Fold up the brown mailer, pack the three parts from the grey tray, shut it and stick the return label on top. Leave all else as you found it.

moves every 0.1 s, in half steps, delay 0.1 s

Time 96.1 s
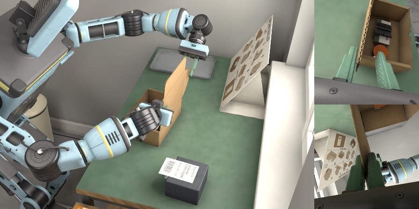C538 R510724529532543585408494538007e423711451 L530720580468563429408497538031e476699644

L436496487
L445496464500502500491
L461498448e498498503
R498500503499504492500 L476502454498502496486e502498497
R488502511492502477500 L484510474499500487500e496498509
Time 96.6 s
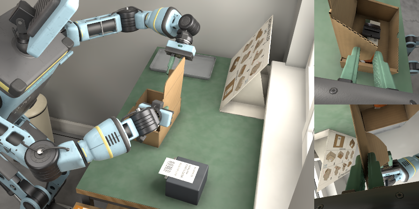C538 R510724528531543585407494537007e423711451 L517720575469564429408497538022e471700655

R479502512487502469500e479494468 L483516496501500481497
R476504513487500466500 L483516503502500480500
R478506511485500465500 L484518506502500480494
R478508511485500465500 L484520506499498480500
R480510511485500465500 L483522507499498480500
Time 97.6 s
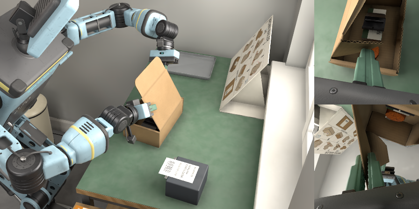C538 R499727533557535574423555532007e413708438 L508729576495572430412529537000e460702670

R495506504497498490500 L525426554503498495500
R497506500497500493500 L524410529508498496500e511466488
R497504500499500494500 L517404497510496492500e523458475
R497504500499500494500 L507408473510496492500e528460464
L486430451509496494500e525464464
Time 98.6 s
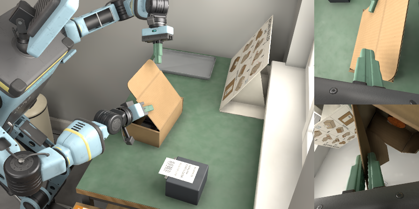C538 R497729534561532573431566529007e412710437 L502700565504577437413534536000e466690661

R498502499 L439498413e523480453
R498502499500500497500 L438502415498500499500e523482450
R497504500499500494500 L441516439e515492469
L449532479497500498500e500508503
R499504502499500494500 L455550508498500496500e492520526
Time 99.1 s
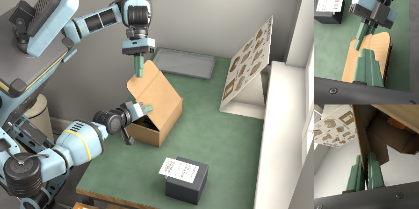C538 R496729534562531572433568528007e411711437 L486701543505577436413535536000e472685649

R499504502497500493500 L460556518496500495500e487524532
R497504500497500493500 L469560513497502493500e488522531
R497502500497500490500 L480568508497502493500
R496502502498500489500 L496574502497502493500
R494504505498500486500 L511574498497500490500
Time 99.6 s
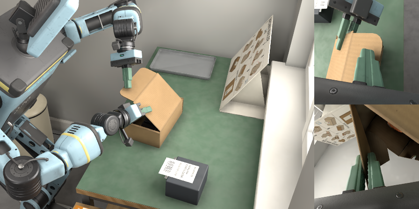C538 R495731534564530571438574525007e410714437 L476715545509574434416541535000e469691657

R493506507497498483500 L524564490496500488500
R490506508497498480500 L534554487496500488500
R490506508496498485500 L532538489497500490500
R491502509499496492500 L522518493
R493500507
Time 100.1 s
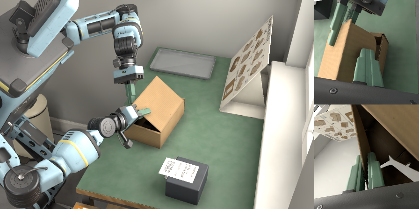C538 R495733534568525569449583521007e408724437 L481730544515571431420549534000e470699658

R494498505
hold
R493504507500498493500 L504510501
R490510508494498481500 L500524503
R487516508490498473500 L495532504500498500500e497508508
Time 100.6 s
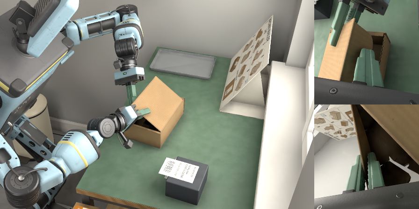C538 R494734535569523569451585520007e408725437 L481731543515571431420550534000e470699657

R487520508490496469500 L491534506502498501500
R488516506493496475500 L492526504
Re487532508
L504502501500500500500
hold
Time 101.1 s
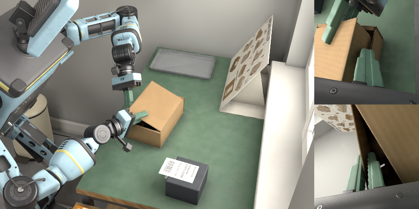C538 R492737535572515568469594512007e403737439 L478738545515572432419549534000e469701659

hold
L500480517
L497456535
R495502504 L512434538
L532428527502500504500
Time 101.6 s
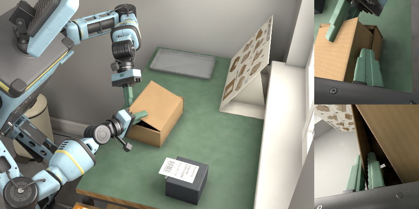C538 R492737536571515568469594512007e403737440 L478734548515572432419549534000e467700662

L561456511507502515500
R500502500501500498510 L577494495509506521500
R500502500501500498503 L559522493509504519500e522504469
R500500500501500498508 L528530498506502512500e510502485
L509520501
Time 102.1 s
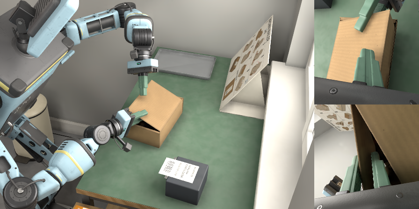C538 R492738536571514569469594512014e403738440 L492726551504576435415536538000e469697659

hold
L500504500500500500500
R498498496
R481492479
R460488460e458498466
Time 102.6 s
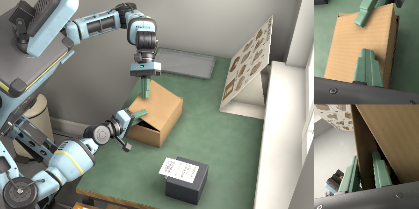C538 R492738536572514568470594512021e403738439 L493728551502577436414534539000e469697658

R449486452
R452486457 L500506500
R471490475 L493522503
R491498491 L488542506
L488548506
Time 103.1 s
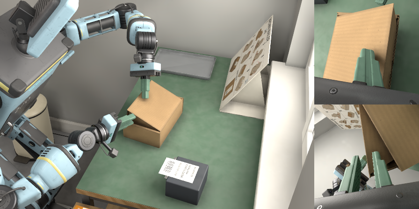C538 R481734525572514568470595513020e391736430 L492730551502577436414534539000e469698659

L492544504
L493534503
L496524502
L497514500
hold
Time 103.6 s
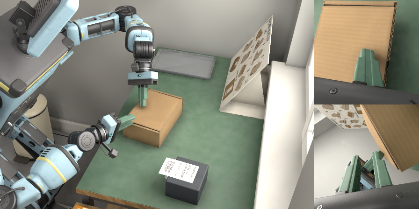C538 R481734525572514568470595513020e391736430 L490740552502577436414534539000e468702661

hold
L500500500
R501496496500502500510 L500494500
R502480470496506499500 L503462500
R504466439490510498500 L508428499e502470497
R504470415487514498500 L528422498e508466486
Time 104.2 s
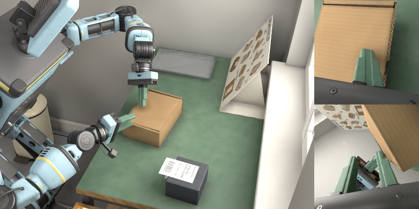C538 R481733523573515567470595512030e390734429 L490738552502577436414534539000e468701661

R506490401485518497500 L549436496e512476479
R508498395483520496500 L568448494e517482468
R509498394483520496500 L578454494
R508496395485520497500 L579456495
R508500395484520498500 L573462497
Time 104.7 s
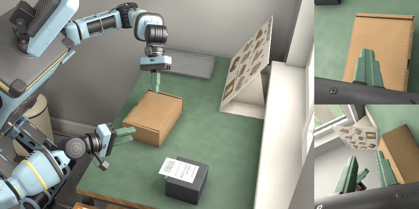C538 R483729497583520552475597503030e378723419 L504720551502577436414534539000e471695654

R508500395482518497500e458466483 L546476498
R513506402485518497500e463476486 L516492499
R531530431490514498500e497506500
R550556467491510499500e530534514
R564564499
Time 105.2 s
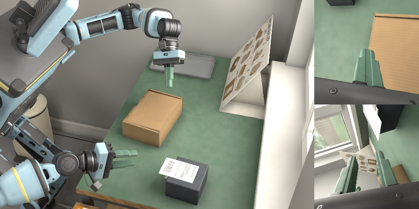C538 R487731471591524534477597493030e369718416 L514715551502577436415534539000e474693648

R565554516 L502502501
R541534514
hold
hold
hold
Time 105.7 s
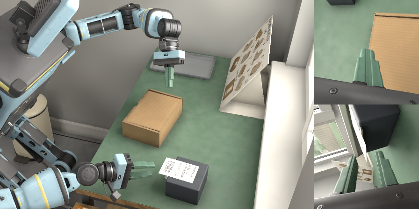C538 R499743472592525532477597492030e380726421 L514715551502577436414534539000e474694649

R518504510 L500500500
R537508516
R542506517
R537502514
R521500508
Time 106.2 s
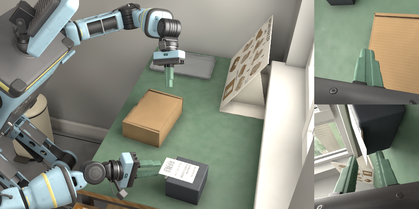C538 R505744475591525532477597492030e386728424 L514715551502577436414534539000e474694649

hold
hold
R498500499501500498485
hold
R500500500500500500500
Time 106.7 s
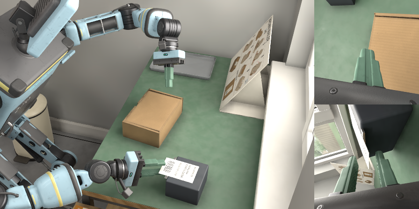C538 R508744476592524532477597492024e388728425 L514715551502577436414534539000e474694649

hold
hold
R500500500500500500485
hold
hold
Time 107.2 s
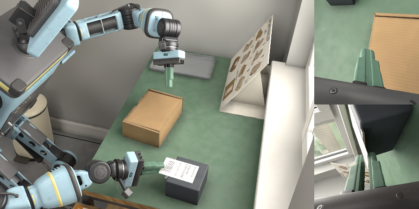C538 R508744476592524532477597492002e388728425 L514715551502577436414534539000e474694649

hold
hold
R500502500
hold
hold
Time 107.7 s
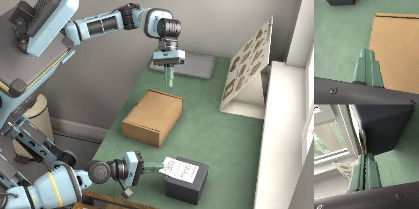C538 R508744476592523532478597493001e388729425 L514715551502577436414534539000e474694649

hold
R490494503
R481478506
R477454508505500503500
R480434508509500504500
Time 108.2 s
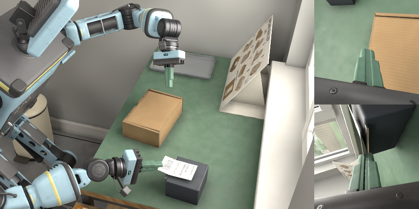C538 R506741477592524532478597492000e387728424 L514715551502577436414534539000e474694649

R485422511513500506500
R489418519516502509500
R489434551516502512500
R487460584514502515500e544496521
R488478604511504515500e560504533
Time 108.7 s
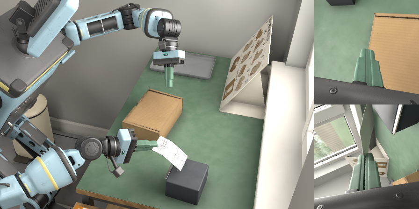C538 R502722483590526534471596504000e388719423 L514715551502577436414534539000e474694649

R489492610510504517500e569508544
R491498611510504517500e572508551
R491496611508504516500e575502557
R489496612508504516500e574500565
R489496612510504517500e573500573
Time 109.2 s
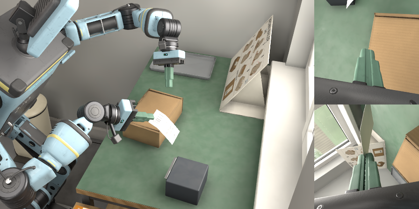C538 R499719512587537534457589515000e406721435 L514715551502577436414534539000e474694649

R491496611510504517500e570494578
R491496611508504516500e566490583
R489496612508504516500e562488590
R490498605510504514500
R493498566506502509500
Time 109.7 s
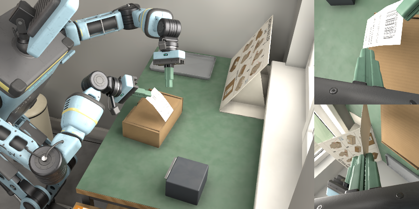C538 R496718542582547534444580524000e425719457 L514715551502577436414534539000e474694649

R497498522
hold
hold
R499518502 L497526490
R495534504 L493552483
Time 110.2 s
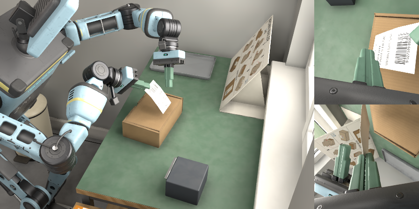C538 R495717551580549534441577527000e429718464 L514715551502577436414534539000e474694649

R492542501 L489562480e503516495
R488542504 L490558486
R483544507 L489556495
R481544509 L490556503
R489528505 L493546503
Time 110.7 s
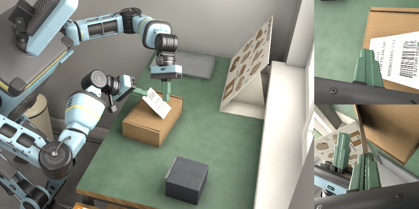C538 R492728552580549534441577527000e426725463 L512730547502577436414534539000e474699649

L496540502
L497534500
R499500502500500500510 L499528502
R499498502500500500509 L500516500
L502510501
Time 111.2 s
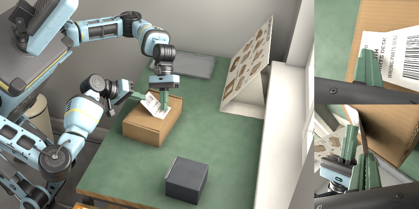C538 R491732552580549534442577527008e425727463 L510740548502577436414534539000e474704650

hold
R498496503500498500508
R500500500
hold
hold
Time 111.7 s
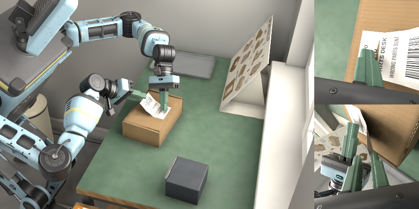C538 R490731553580549534441577526016e426727463 L510740548502577436415535539000e474704650

R498500499
R481498496
R464494489500500500506 L502506501
R458490473 L500494503
R461484455500500500514 L495480504e499484504
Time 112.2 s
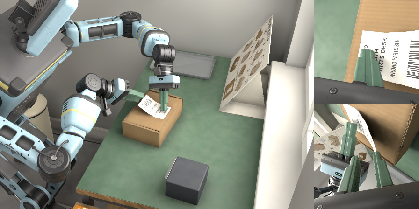C538 R486731552580549534441577526022e425727462 L510740548502577436415535539000e474704650

R463476435 L478482511e493484517
R467470418500500500514 L460494518e486494527
R469468412 L470512515e487502525
R473474417e446478428 L488526506
R482484449 L498522499
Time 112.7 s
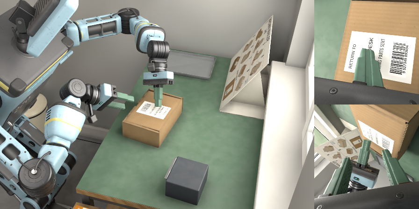C538 R476724533580549534442577526050e415725445 L504739551502577436414535539000e471702655

R494492484 L501506498
L500494500
L493482503
L475482512
L459494520
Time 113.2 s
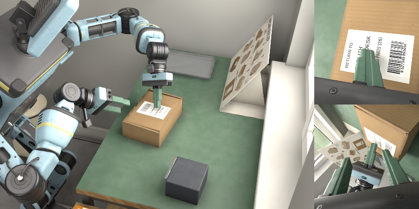C538 R474722527580549534441577526050e410723439 L504739551502577436414534539000e471702655

L470514515
L489526505
L500522500
R501500498 L500506500
L500494500
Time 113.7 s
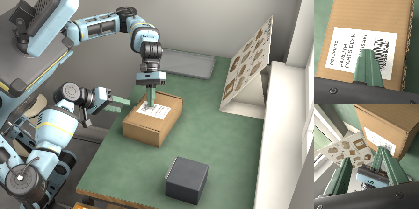C538 R474722527580549534442577526050e410723439 L498741554502577436414535539000e468703660

L493482503
L475482512
L460494518
L471512514
L489526505
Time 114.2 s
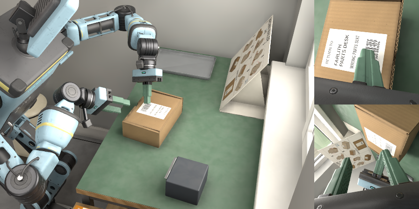C538 R474722526580549534442577526050e410723439 L493738556502577436414534539000e466702663

L499522502
hold
hold
hold
L500484500
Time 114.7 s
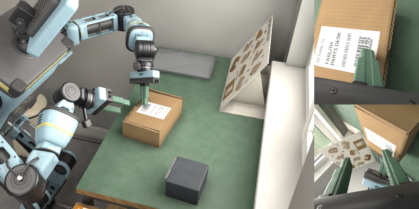C538 R474722526580549534442577526050e410723439 L492741556502577436415535538000e465703664

L505460506502500501517e500478500
L525446534
L546450567500500500533
L557452582
L559454583500502500523
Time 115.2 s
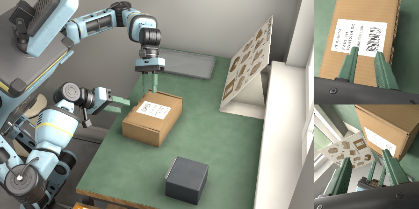C538 R474722527580549534442577526050e410723439 L498730566502577436414534538033e463700667

L557454582
L554456577e488486514
L533474547
L513492516
hold
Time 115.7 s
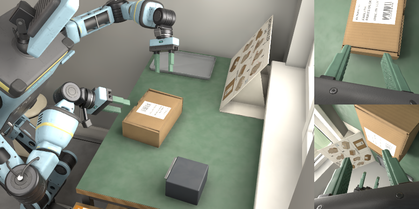C538 R474722527580549534442577526050e410723439 L510720584502577436415534539050e458698672

hold
L500500500
hold
hold
hold
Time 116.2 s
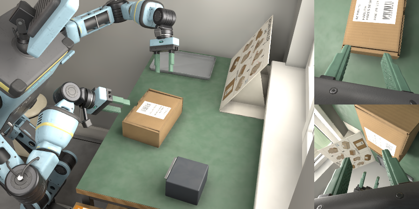C538 R474722527580549534442577526050e410723439 L510721584502577436415534539050e458698672

hold
hold
hold
hold
hold
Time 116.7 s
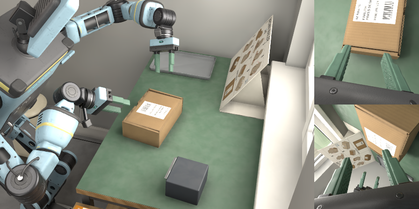C538 R474722527580549534442577526050e410723439 L510720584502577436415534539050e458698672

done
